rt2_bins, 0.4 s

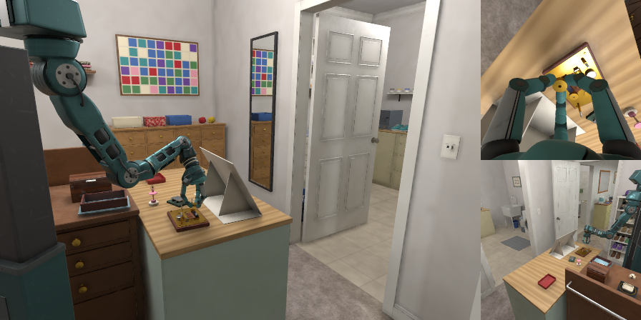R 448 -203 110, 0 0 -100, 37 93 0, 19, tips 0 -18 152, 14 8 152, -16 9 152. Base. Camera -525 -694 545, 93 29 -23, 30 -96 1

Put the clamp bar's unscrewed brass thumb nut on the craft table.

0 84 107 98 128 127 106 248 128 128 128 129 128 128 128 128 127 128 128 128
